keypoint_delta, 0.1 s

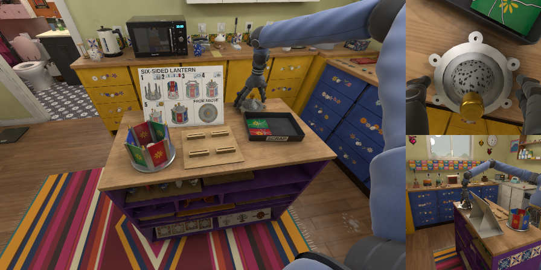R 287 515 833, 0 100 -1, -94 0 -34, 152, tips 0 -94 175, 15 93 177, -15 95 175. Camera 554, 0 68 73, 100 0 0

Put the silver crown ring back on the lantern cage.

R500509500495500499503500503t500510504i500491504m500492504
